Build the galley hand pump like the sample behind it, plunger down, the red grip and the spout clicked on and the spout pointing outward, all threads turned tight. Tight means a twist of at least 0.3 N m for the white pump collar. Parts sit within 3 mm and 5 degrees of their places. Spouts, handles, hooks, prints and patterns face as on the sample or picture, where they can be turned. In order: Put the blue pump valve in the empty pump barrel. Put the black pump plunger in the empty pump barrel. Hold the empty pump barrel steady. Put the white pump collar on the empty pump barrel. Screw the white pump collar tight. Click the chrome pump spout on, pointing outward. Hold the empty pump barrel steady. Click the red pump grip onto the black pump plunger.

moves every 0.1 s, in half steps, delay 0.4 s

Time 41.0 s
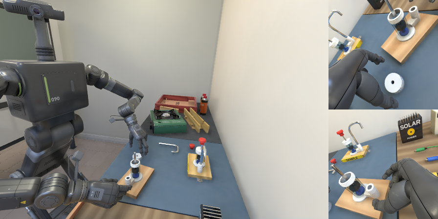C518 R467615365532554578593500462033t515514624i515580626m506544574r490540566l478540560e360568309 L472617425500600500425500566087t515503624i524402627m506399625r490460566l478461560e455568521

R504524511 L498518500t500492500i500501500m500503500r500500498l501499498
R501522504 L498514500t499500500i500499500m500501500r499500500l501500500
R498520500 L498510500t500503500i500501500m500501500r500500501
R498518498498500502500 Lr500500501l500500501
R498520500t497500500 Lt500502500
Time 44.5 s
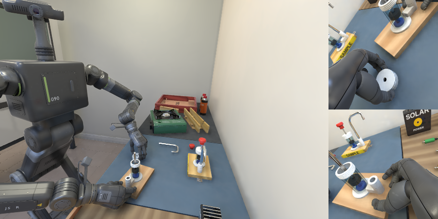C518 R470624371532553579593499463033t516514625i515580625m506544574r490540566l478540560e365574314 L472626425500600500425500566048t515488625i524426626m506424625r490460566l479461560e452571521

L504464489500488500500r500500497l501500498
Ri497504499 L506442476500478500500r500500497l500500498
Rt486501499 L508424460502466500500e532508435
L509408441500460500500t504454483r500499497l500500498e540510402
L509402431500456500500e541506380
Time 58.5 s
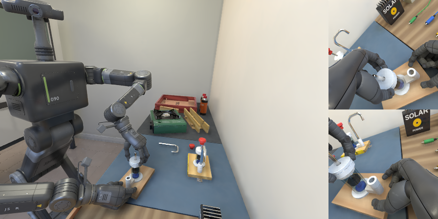C518 R471624370532553578593499463033t516513625i515580626m506544574r490540566l478540560e364575314 L476603386500600501412500548045t516485624i524426625m506424625r490460558l479461553e476530467

Ri498501499e502502500 L502500502498568500500t500476495i498511498m500513497l500499499
L504500501498558500500e498478492
L504500499498552500500i499510498r500499499e502522512
L504500499500550500500t500478496e505562524
L504500499500554502500t500478496i499508498m500511497e503588524
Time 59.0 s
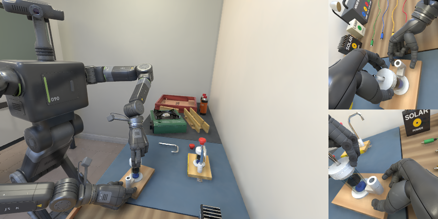C518 R471624370533553578593499462034t516513625i515580626m506544574r490540566l478540560e364575314 L476603386500600501475499597045t515484624i524426625m507424625r490458557l478459552e477521479

L504500499500566502500t500479496e497604507
Rt489500499 L502500500500578502500t500480497i499507499m500510498e490606490
L502500502498590500500t499480496e486592460
Rt489499499i498499501 L502500502500604502500
L502500502500614502500
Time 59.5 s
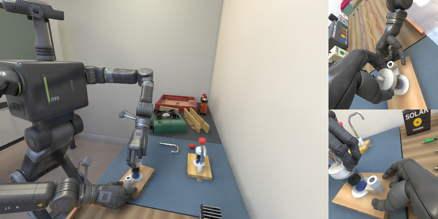C518 R470624371532553579593499463033t516514624i515581625m506544574r490540566l478540560e365573313 L476603386500600501521499598045t515485625i524426625m507424625r490457556l478459551e477527481

L502500500500620502500t499481497m499510497
L500500500500622500500
L500500500500624500500e454480360
L500500500502626500500
L502500500502624500500t499479496i498509498m500510497
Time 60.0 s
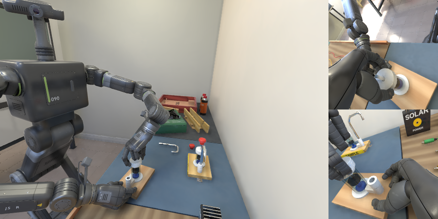C518 R471624370532553578593499463033t516513624i515580626m506544574r490540566l478540560e365574314 L476604386500600500587500549045t516484624i524426625m507424626r490457556l478459551e474545469

L500500500502616500500t499478495m500511497
Ri497501499 L500500500502602500500
L500500500502582500500t499476495i499510498m500512497
Ri497502499 L500500500500558500500t500475495e491486485
L498500500500534500500
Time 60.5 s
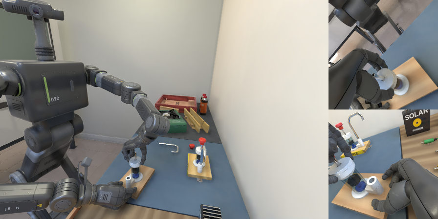C518 R471624370532553578593499463034t516513624i515579626m506544574r490540566l478540560e365574314 L477604387500600499586500450045t516485624i524426625m506424625r490457556l478459551e463542438

L498498500500516500500t499475495
hold
L498500500500502500500
Lt499476495
Lt499479496i499509499m500510498
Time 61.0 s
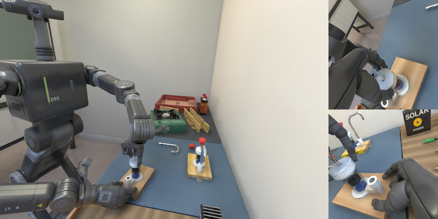C518 R471624371532553579593499463034t516513624i515580625m506544574r490540566l478540560e365573313 L477604387500600500549500413044t516484624i524426625m506424625r490457556l478459551e458539431

L498498500t499490499i499504500m500505499
L500498500500498500500t500501500i500499500m500499500
Ri498501500 L498498500500490500500
L498498500500478500500t500501500i500498500m500498500
L498498502500454500500t500502500i500498500m500498500
L500498502500426500500t500503500i500497500m500496500
L500500502500404500500t500504500i500494500m500496500r500502503l500500503
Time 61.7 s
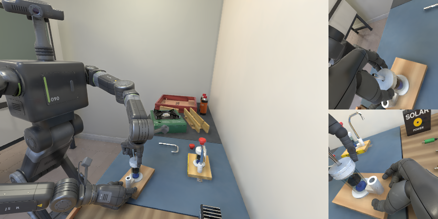C518 R471624371532553579593499463034t516513624i515580625m506544574r490540566l478540560e365573313 L477604387500600500548500412047t516486624i524425625m506423625r490457556l478459551e458539431

L500500502500392500500t500502500i499495500r500503504l500501503e546512568
Ri497501501 L500500502500388500500t499500500r500501504l501503504
L500498502500386500500r500501503l501502505
L500498500498386500500l500500503e549516625
L500498500498386500500t500499500r500500502l500500503
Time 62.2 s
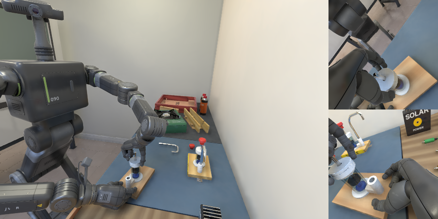C518 R471624371532553579593499463034t516513624i515580625m506544574r490540566l478540560e365573314 L476604386500600500587500451056t516490624i524419625m506419625r490458557l478459552e460541434

L500498500498388500500r500500502e531504622
Ri497502499 L500500500498386500500r500500502l501500502
L500498500498394500500r500500502
L500500500498404500500r500500502e512470579
L502498498498412500500r500500502
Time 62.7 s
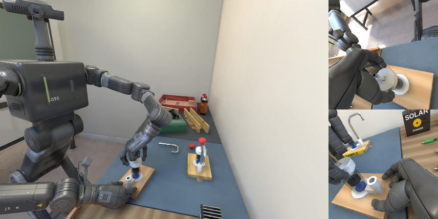C518 R471624370533553578593499463034t516513624i515579626m506544574r490540566l478540560e365574314 L476604386500600501590499544056t515489624i523418625m506418625r490459562l478461558e472545460

L502500500498422500500r500500502
L500498500498428500500e507446515
L500500500500432500500
L500498500500432500500
L500500500500430502500
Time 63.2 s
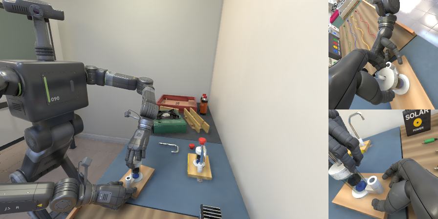C518 R471624371532553579593499463034t516513624i515580625m506544574r490540566l478540560e365573313 L477603386500600501527499596056t515489624i523418625m506418625r490460565l479461559e476540482

L504498499500426500500
L504500499500416500500
L504498499498400500500e496532458
Ri498502499 L504498499498390500500
L506498499500388498500
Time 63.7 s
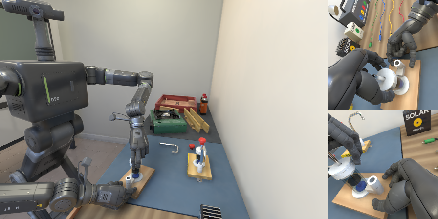C518 R471624371532553579593499463033t516514624i515580625m506544574r490540566l478540560e365574313 L476604386500600501469499595056t515489624i523418625m506418625r490459566l479461559e477532484

Ri498501500 L504500501502386500500e482530408
L502500502502386500500
Rt489499499 L501500504502386500500
L501502504502386502500e469508406
Rt489499499 L501502504502384502500e469474404
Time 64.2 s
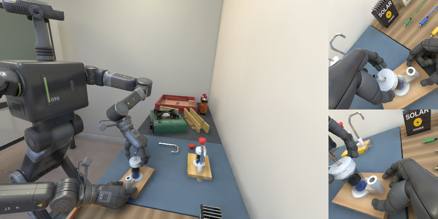C518 R470624371532553579593499463034t516514624i515581625m506544574r490540566l478540560e365573313 L477603386500600499407500538056t515489624i523418625m506418625r490459566l479461559e476540473

L501498504502386500500e470456410
L501496504502396500500
L501498504500408500500e471504449
L501500504500430502500e476504464
L500500502500456500500
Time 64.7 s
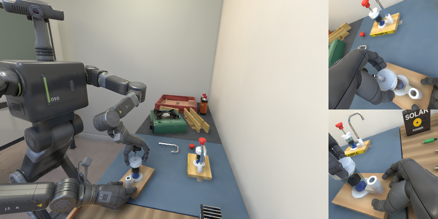C518 R471624370532553579593499463034t516513624i515580625m506544574r490540566l478540560e365574314 L477604386500600500417500444056t515489624i523418625m506418625r490459566l479461559e469543451

L500500502500476500500e491496487
hold
L502498502
hold
hold
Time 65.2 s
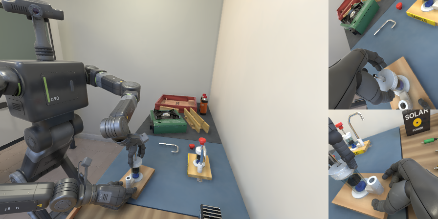C518 R471624370532553579593499463034t516513624i515580625m506544574r490540566l478540560e365574314 L477603386500600500465500406056t515489624i523418625m506418625r490459566l479461559e463541439

Lt500497500i500503500m500503500
L502500502t500495500i500505500m500505500
L502500502500502500500t500495500
Rt489500500 L502500502500506500500t500501500i500505500m500505500
L502500502500518500500t500496500i500501500m500501500
L502500502500536500500t501479497i499509499m500509498r500500498l500500499
L502500502500562500500t503462490i499516497m500516495r500500497l500500497
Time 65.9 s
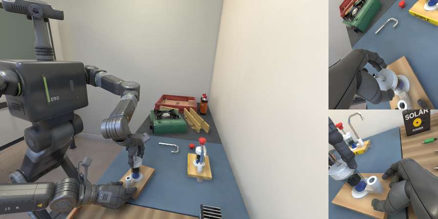C518 R471624370532553579593499463034t516513624i515580625m506544574r490540566l478540560e365574314 L477603386500600500466500406051t515487625i523421625m506421625r490459566l479461559e463541438

Rt489499499 L502500502500586500500t504456485i498520495m500520493
L502500502500606500500t503459486r500500497
L504500501500616500500t502461487m500520493r500500497l501499498
L504500501500620500500t501467490i499516496m500517495l501499498
L504500501500622500500t500474494i500512498m500513497r500500497l501499498
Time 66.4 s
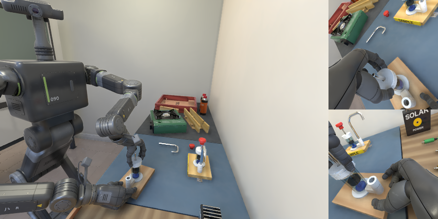C518 R471624370532553579593499463033t516514625i515580625m506544574r490540566l478540560e365573313 L477603386500600500439500421044t516483625i523425625m506424625r490460564l478460558e465540441

L502500500500622500500t499481496i500508499m500509498l500500498
Rt489498498 L502500500500622500500t499485498i499505500m500507499r500499497l500500498e523472593
L502500500500622500500t499489498i499504499m500505499l500500498
L502500502498620500500t499491499i499503499m500504499r500499498l500499498e510468582
Rt489498499 L500502502498606500500t499489499m500505499r500499499
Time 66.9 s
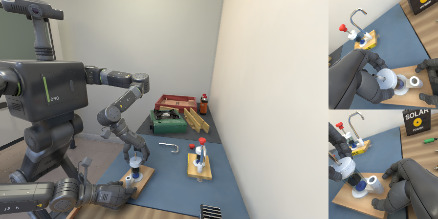C518 R470624371532553579593499463033t516514625i515581625m506544574r490540566l478540560e365573314 L477604386500600500400500509044t516484625i524426625m506425625r490460560l479459554e473533458

L500502502498588502500t499483497i500506499m500508498
Ri498501500 L500502502500578502500t500474495i499512499m500513497
L502502502500568502500t501467491i499516497m499517495r499499500
L504500499498558500500t501468492r499499499
L504500499498552500500t501471493i498514497m499515496e502516508
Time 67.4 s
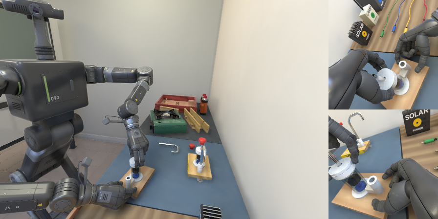C518 R471624371532553578593499463034t516513624i515580625m506544574r490540566l478540560e365573314 L476604386500600501451500587046t516485624i524425625m506424625r490458557l478459552e477525478

L504500499498550500500t501473494i498511498m500513496e504556520
Rt489499500 L504500499500554500500t500477495i499509498m500511497e502586522
L504500499500564500500t499480497i499507499m500509498l500500499e497606507
L502500500500578500500t499483497i500506499m500508498e490608490
L502500502498590502500t498484497i499505499m500507498e486592458
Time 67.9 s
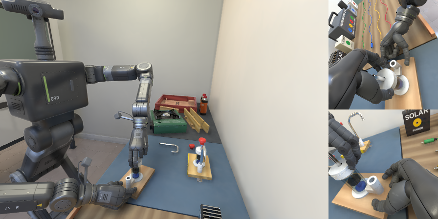C518 R471624370532553578593499463034t516513624i515580625m506544574r490540566l478540560e365573314 L476604386500600500502500600044t515484625i524426625m506425625r490457556l478459551e477520479

L502502502500604502500t498485497
Rt489498499i498500500 L502502502500616502500t498483497i499506499
L502502502500620500500t499478495i499510498m500511497
L502502502500624500500t500471493i499513497m500514496
Rt489498499 L502502502500622500500t500470493i499514498m500515496e454478362
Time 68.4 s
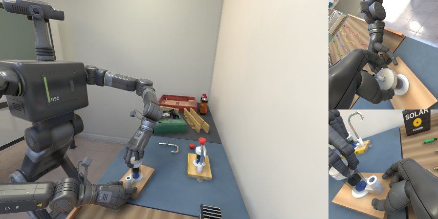C518 R471624370532553578593499463033t516514625i515581625m506544574r490540566l478540560e365573313 L476604386500600500561500579045t516485624i524425625m506424625r490457556l478459551e476542478

Rt489498499 L500500502502624500500
L500500502502624500500t499472493i498513498
Rt489498499 L500502502502618500500t499474494i498512497m500513496
L500500502502600500500t498478495i499510498m500511497
L500500502502582500500t498481497i499508499m500509498
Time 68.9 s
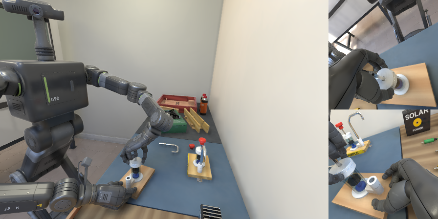C518 R471624370532553579593499463034t516513625i515580625m506544574r490540566l478540560e365574313 L477604387500600499599500489044t516484624i524425625m506424625r490457556l478459551e469544450

L500500502502556500500t498482497i499507499
L500500500502534498500t499482497
L500500500502516498500t499483497
Lt499482497
Lt499481497i499508499
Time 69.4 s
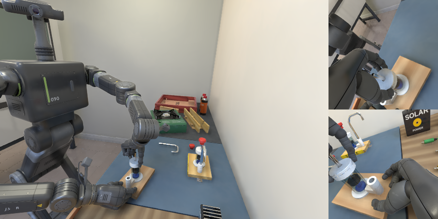C518 R471624370532553579593499463034t516513624i515580625m506544574r490540566l478540560e365574314 L477604387499600499557500418045t515484624i524425625m506424625r490457556l478459551e458541432

Lt499479496i499509498m500511497
Ri498502500 Lt500481497i499508499m500510498
Lt500492499i500504499m500504499
Rt489499499 Lt500501500i500499500m500499500
L500500502500490500500t500501500i500499500
L500500502500478500500t500502500i500498500m500498500
L500500502500454500500t500502500i500498500m500498500e503500504
L500500502500428500500t500504500i500496500m500496500
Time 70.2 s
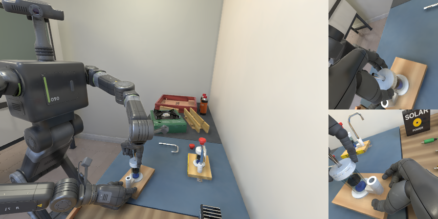C518 R471624370532553579593499463034t516513624i515580625m506544574r490540566l478540560e365574314 L477604387500600500548500412046t515485624i524425625m507424625r490457556l478459551e458540431

L500498502500404500500i499495500m500496500r500501502l501501503
Ri497502500 L500500502498390500500t500501500r500502506l500501503
L500498502498384500500r500501505l501502506e558514598
L502498502500382500500i500499500l500501503
L500498500498382502500r500500502
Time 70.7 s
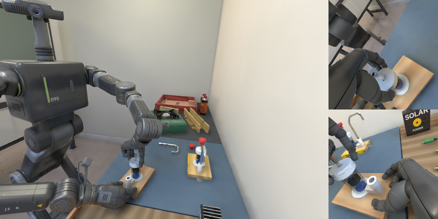C518 R471624370532553579593499463034t516513624i515580625m506544574r490540566l478540560e365574314 L476604386501600500577500436053t515489624i524421625m507420625r490457556l478459551e458541432

L500500500498382500500r500500502l500500502e543516632
L500498500498382500500
L500496500498382500500r500500502e523494618
L500496500498392500500r500500502l501500502e515478597
L502498500498406500500e512460571
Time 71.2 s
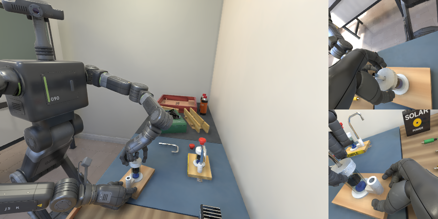C518 R471624370532553579593499463034t516513624i515580626m506544574r490540566l478540560e365574314 L476604386500600501596499529056t515489624i524418625m507418625r490459562l478461556e470545455

Ri498503500 L500500500498416500500
Rt489499499 L500500500498422500500r500501501
L500498500498428500500l500500501e505450515
L502498500500432500500
L502498500500430500500
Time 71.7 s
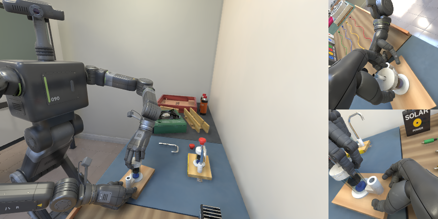C518 R471624370532553578593499463034t516513624i515580626m506544574r490540566l478540560e365574314 L477604386500600501536499593056t515489624i524418625m507418625r490459565l479461559e476542480

Rt489499499 L500500500500426500500
L502500500498420500500
L506498499498412500500
L506498499500398500500e496530448
L506498499500388500500
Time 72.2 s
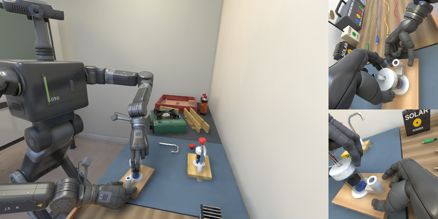C518 R471624370532553578593499463034t516513624i515580626m506544574r490540566l478540560e365574314 L476604386500600501476499597056t515489624i524418625m507418625r490460566l478461560e477532484

L504500499500382500500
L504500501502382500500e478528402
Ri497503499 L502500502502380500500
L500498502502382500500e466524401
L499502504502382502500t500499500e466496403
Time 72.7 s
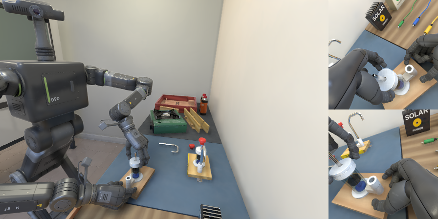C518 R471624370532553578593499463034t516513624i515580626m506544574r490540566l478540560e364574314 L477604386499600499412500548056t515489624i524418625m507418625r490460566l478461560e476540476

L501500504502390502500e470466410
L503498504502402500500e473464426
Ri497502500 L501498504502424500500
L500498502500450500500
Ri497501500 L500500502500472500500
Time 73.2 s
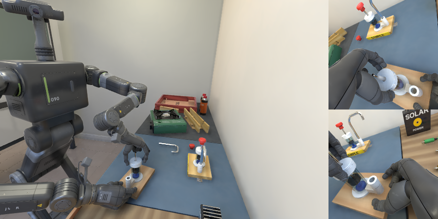C518 R470624371532553579593499463034t516514624i515581625m506544574r490540566l478540560e365574314 L477604386499600499412499452056t515489624i524418625m507418625r490460566l478461560e470545453

L502500502500488500500
hold
hold
Ri498501501
L500500502t500498500i500502500m500502500
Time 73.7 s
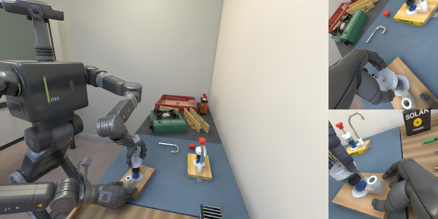C518 R471624371532553579593499463034t516514624i515581625m506544574r490540566l478540560e365574314 L477604386500600500446500416056t515489624i524418625m507418625r490460566l478461560e465542441

Lt500492500i500508500m500508500
Li500508500m500509500
L502500502500502500500t500490499i500504500m499504499r500500499l501500499
L502500502500506500500t501475495i499508499m499508497r500500497l501500497
Ri497502499 L502500502500518500500t503460487i498516496m499516494
L503500504500532502500t504457485i498519495m500519493r500500497
L505500503500560500500t503455483i498523494m500523492r500500497l501500498e520478531
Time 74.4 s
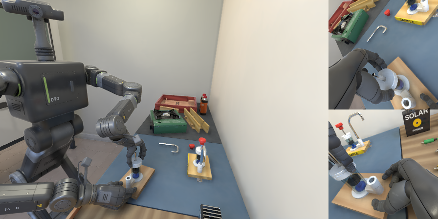C518 R471624370533553578593499463034t516513624i515580626m506544574r490540566l478540560e364574314 L477604386500600500447500415048t515486625i524424625m507423626r490460566l478461560e465543441

L505500503500584500500l501500498
L505500503500602500500r500500497l500500498
L504500501500610500500r500499497l500500498e534464569
L504502501500614500500
Rt488499500 L502502502500614500500t504456483i498520495m500521493r500499497l500499498e529462582
